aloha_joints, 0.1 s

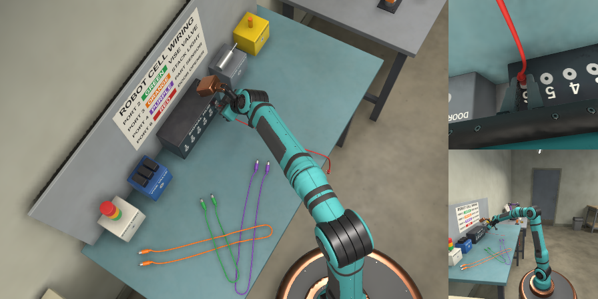R joints 36 10 102 35 37 -55, 752 -408 880, 65 -4 -76, 6 100 0, 12. Camera 236 185 2381, 26 -28 -92, -87 -48 -10
[0.630, 0.176, 1.780, 0.613, 0.654, -0.962, 0.11]

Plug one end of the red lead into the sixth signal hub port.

[0.631, 0.175, 1.780, 0.611, 0.658, -0.962, 0.00]
